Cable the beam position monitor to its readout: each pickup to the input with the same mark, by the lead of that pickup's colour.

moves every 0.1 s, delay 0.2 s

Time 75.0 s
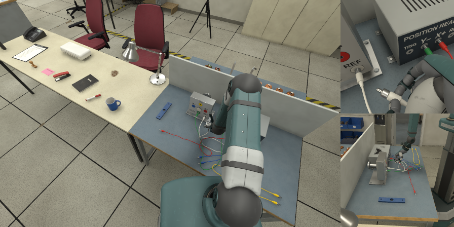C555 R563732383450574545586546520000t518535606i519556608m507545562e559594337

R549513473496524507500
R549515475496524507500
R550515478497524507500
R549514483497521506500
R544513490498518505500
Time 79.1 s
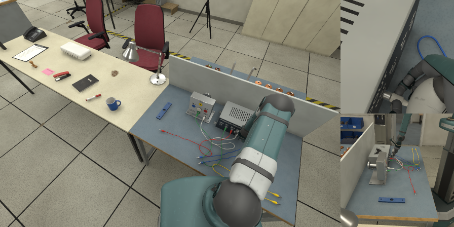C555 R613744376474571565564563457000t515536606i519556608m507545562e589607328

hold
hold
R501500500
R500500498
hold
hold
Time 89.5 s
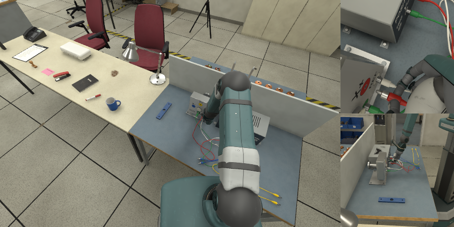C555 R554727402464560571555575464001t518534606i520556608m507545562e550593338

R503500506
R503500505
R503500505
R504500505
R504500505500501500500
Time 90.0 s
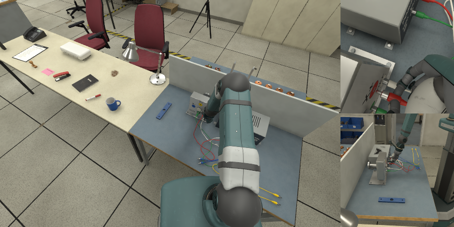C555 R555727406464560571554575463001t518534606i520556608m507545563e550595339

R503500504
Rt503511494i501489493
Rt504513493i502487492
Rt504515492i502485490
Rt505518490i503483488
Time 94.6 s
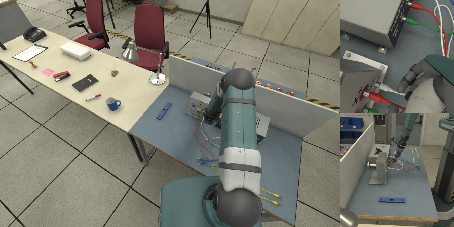C555 R555722398465560572554575463013t517527606i517567608m506543574e551589337

R496515445505475488500
R499521448506473485500
R500525449506473483500
R501525450505473482500
R500524451505473481500
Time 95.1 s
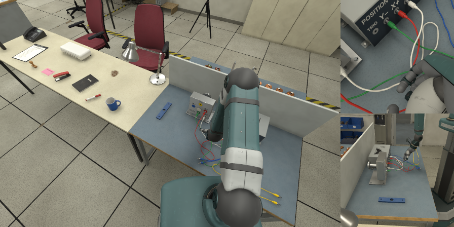C555 R552728368451564560578563496013t517527606i517567608m506543574e553588336

R500523451505474480500
R500523452504476479500
R499522454503477479500
R499520459502480481500
R499516466502485484500
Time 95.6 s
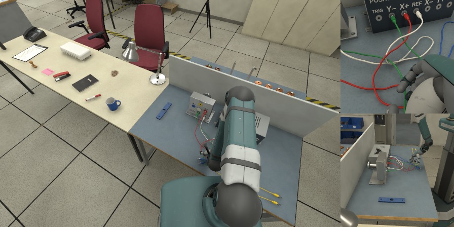C555 R553741341454579541586529541013t517527606i517567608m506543574e561610340

R499509481501491491500
R499503494500497497500
hold
hold
hold
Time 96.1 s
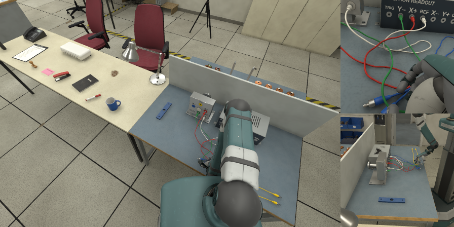C555 R553747328462586535581512558013t517527606i517567608m506543574e565627339

hold
R495499506499495498500t500498500i500502500
R488498512497490497500
R484499515496487497500
R484501515496487496500
R487506512496489497500
R490512508497493498500
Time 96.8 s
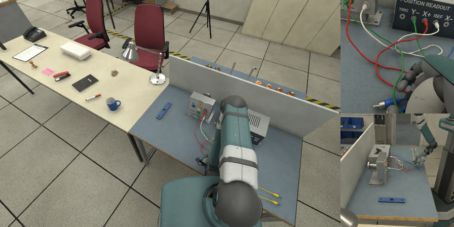C555 R548747332462588527574512567016t517525606i517568608m506543574e559623341

R495517504
R501519501
R508513499500503500500
R512507497500504500500
R511505497500504500500
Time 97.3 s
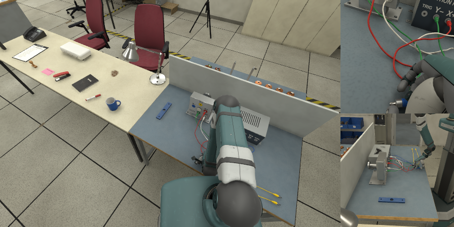C555 R545754336462591519566512574016t517525606i517569608m506543574e554625342

R508505498500503500500
R504504499
Ri499501500
Rm500501502
Rm500501502
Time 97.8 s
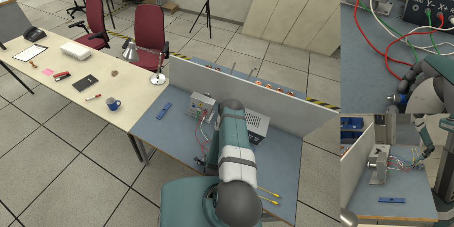C555 R550756335464591521570512570015t517525606i518568607m506543573e559628341

Ri499502501
hold
Rt499499501
R500501499500501501500
R502499499500502501500
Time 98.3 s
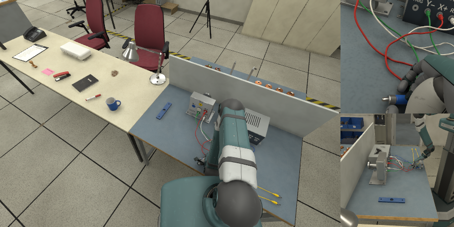C555 R550756335464591521570511570016t518525606i517568607m506544574e559628340

R504499498i499502500
R504500498499502500500i499502501
R503501498t499501500
R501503499500501500500i499501500m500499500
Ri499500500
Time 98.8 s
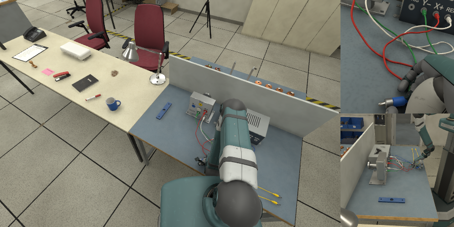C555 R551756334464591522572512569018t517524607i517570608m506544575e561628340

Rt500500499
hold
hold
Rt500501500
Rt501502500i500498501
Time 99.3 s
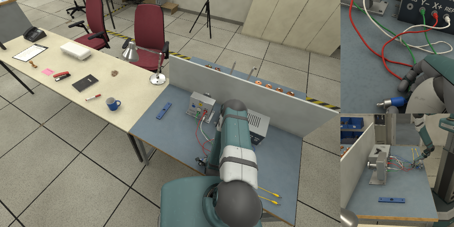C555 R552756334465591523572511568017t517525606i517569608m506543575e562628340

Rt501505500i500495500
hold
Ri500495500
Rt500502500i501495500m500501500
Ri501495500
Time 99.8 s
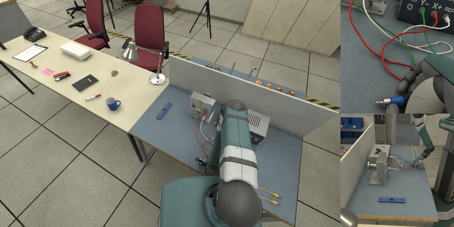C555 R552756334465591523572511568012t518528606i517567608m506543575e562628340

Rt500497500i501495500
Ri500495500
Ri500494499
Ri500494499
Ri501494499
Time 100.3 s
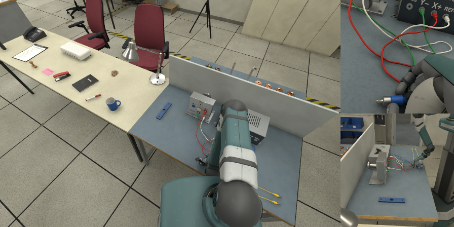C555 R552756334465591523572511568011t518528606i518563608m506544574e562628340

R499502499i501495500
Ri501495500
Rt500503500i500498499
Rt500507498i501495496m500500497
Rt501511496i502491494
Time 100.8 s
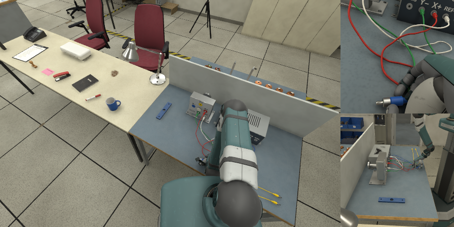C555 R552756334465591523573511568009t518526606i519557608m506544574e562628340

Rt501510496i502490495m500500497
Rt501509497m500500497
Ri500490495m500500497
Rt500509496m500500497
Rt500509495i500489494m500500497
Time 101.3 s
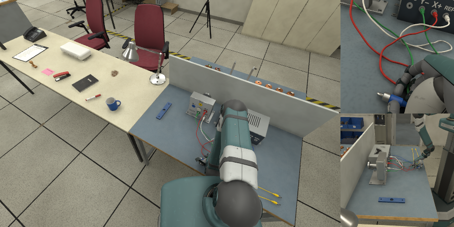C555 R552757334464591522573512568002t518532606i521555607m506544571e562628340

hold
Rt500509495i501488494m500500497
hold
Rt501510494m500500497
hold
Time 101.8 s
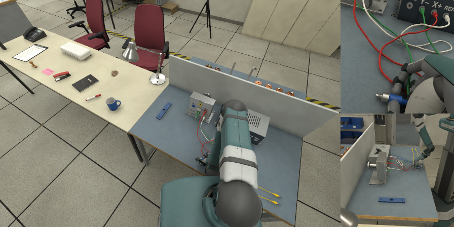C555 R552756334464591522572512568002t518533607i523555609m506544566e562628340

hold
R501493500500501501500i501487492m500501499
R504482501499503502500t501512494i501485491
R511473504499508503500t501511494i502486491
R518470506499513505500t500507496i502489494
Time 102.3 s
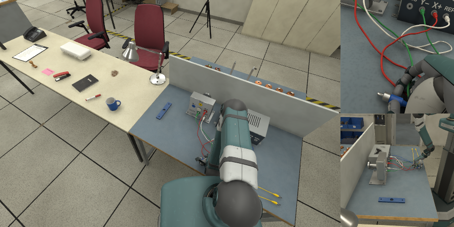C555 R552755334464591522573512568001t518534607i520555609m506544563e562627340

R526472508499518508500t500506497i502491495
R533475510499522509500
R537480511498523510500
R539485512498524510500
R540490511499525510500t500507496i501490494
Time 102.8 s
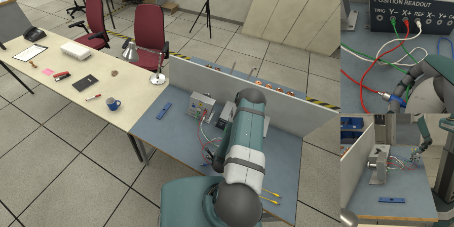C555 R563740338461587531586523546002t518534607i519555609m506545563e572608336

R541493511499525510500
R542497512499524510500
R543500512499524510500
R545505512499524510500t500508496i502489494
R545509512499524510500t501510495i503488493
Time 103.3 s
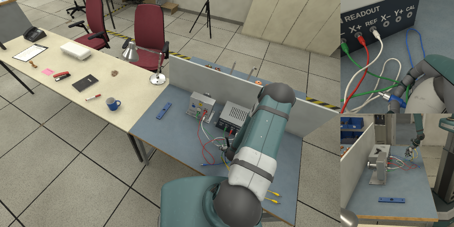C555 R584735346462579547591542503002t518534607i519555609m506545563e583596328

R546512514500524509500t501511494i503487492
R547513516500523509500t501513492i503486490
R542512519499518507500t501514492i503484489
R534511520499512505500
R524508519500507502500i503484489
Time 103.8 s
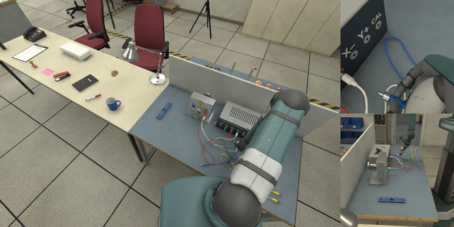C555 R607740355472573562574557465002t518533607i518554610m506545563e592598323

R517505516500503501500
R509503508t501513493i502486490
R503501502t501511494i503487492
Rt500507496i501491494m500500499
hold
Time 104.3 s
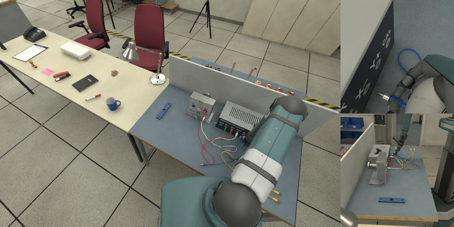C555 R619744364476573565566561455002t518533607i519555610m506545563e594605322

R500500500
hold
hold
R501500504
R503500507
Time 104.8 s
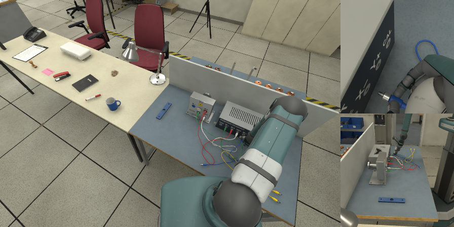C555 R620744364476573565566561456002t518533607i518555610m506545562e594605322

R503501507500499500500
R502501505
R503500505
R504499506
R504500506
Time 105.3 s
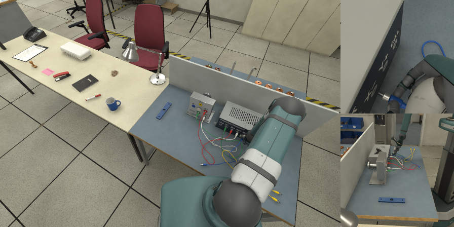C555 R621744367476573564566561456002t518533607i518555610m506545562e594606323

R504500504
R503499504i502490494m500500501
Rt501509495i502489493
R502500503t502510495i503487492
Rt502511494i502486491
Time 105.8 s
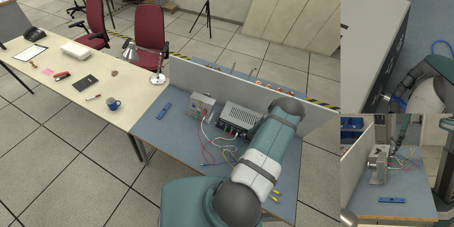C555 R622744369476573564566561456002t517533607i518555610m506545562e594607323

Rt503512493i500484489
Rt502511494i502486490
Rt502512493i503485489
R502500501t503517490i505481486
R504498505t504525483i506474477m500500501
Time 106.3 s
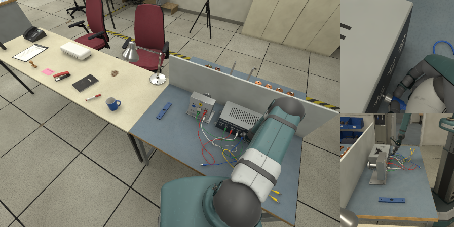C555 R622744370476573564566561456002t517534607i519555610m506545563e594607323

R505497509t505527481i507472475
R505496511t505527480i507473475
R505497512501499499500m500500499
R505499511501499499500t505526481
R504500507
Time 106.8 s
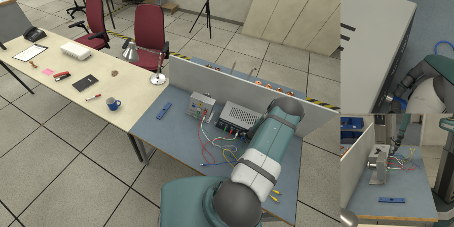C555 R623744372475573564566561456001t517535607i518555610m506545564e594607324

R506499506
R507498505
R506496506
R504496507
R502497508
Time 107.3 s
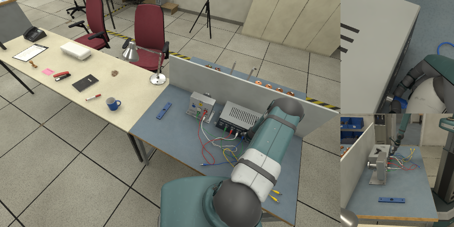C555 R624744372475573564567561456000t516535607i518555610m506545563e595607323

R501498507
R502499504
R502499502
hold
hold
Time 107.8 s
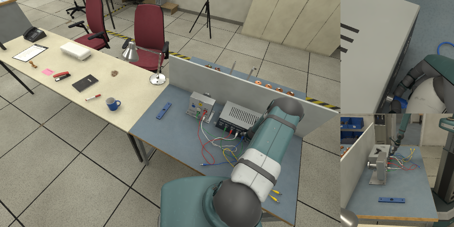C555 R623744372475573564567561457000t516535607i518556610m506545563e594607323

R501499500500501500500
R501499498
hold
hold
R501500499t502515491i503484489
R501500500t499500500i500499500
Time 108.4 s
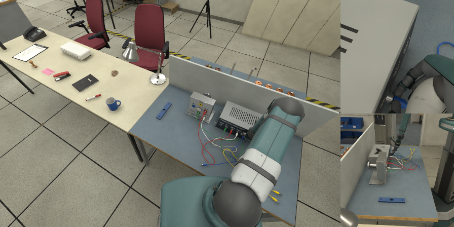C555 R623744371476573564566561456000t516535607i518555610m506545563e594607323

Rt500498500i500502500
Rt500496500i499504500
Rt500490499i498512498m500499503
Rt501488501i499512498m500499507
Rt501495499i500507498m500498507
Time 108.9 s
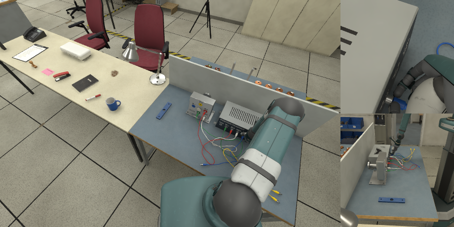C555 R624744371476573564566561456005t516531607i518558610m506545563e594607323

Rt501502499m500499507
R499499499i500499499m500500505
R498494490500501500500
R496487479500502500500m500501502
R491482468500502500500t500501500m500500501
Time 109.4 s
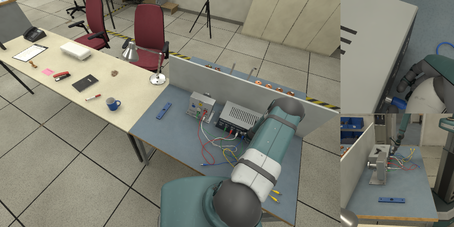C555 R623743371476573564566561456014t517526606i518567608m506543573e594607323

R484482463500500499500
R473486473499489495500
R466492488498476491500
R465497501498470489500
R466501508498469489500
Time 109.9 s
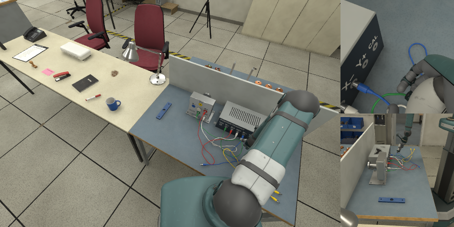C555 R614735356474574562573557463013t517528606i517567608m506543574e595595320

R466503506498469489500
R465505501498470488500
R464507493498470487500
R462508485498470486500
R460508478498470486500
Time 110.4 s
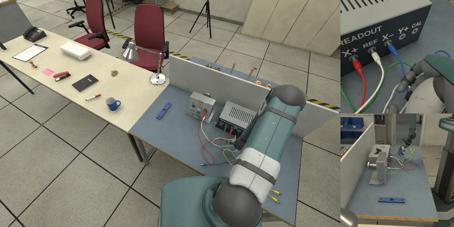C555 R596737355462584539592537510013t517528606i517567608m506543574e587595325

R459509474498470486500
R458511470498470485500
R458512467498471485500
R459511464499472486500
R461511464499473486500
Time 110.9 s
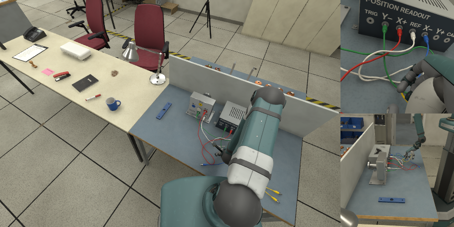C555 R575742340472595515579514560013t517528606i517567608m506543574e580603331

R465510467499475487500
R472508473500479490500
R484505485500488495500
R494502496
hold
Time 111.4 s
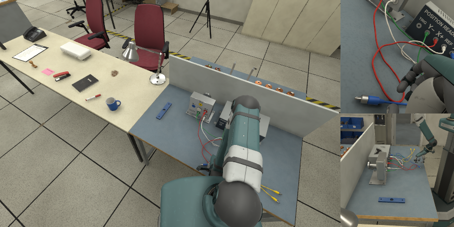C555 R558748322491599505547500588013t517528606i517567608m506543574e570620338

hold
R500500500500500500500
hold
R497504502500499500500
R492510507500496500500
R491515508500495500500
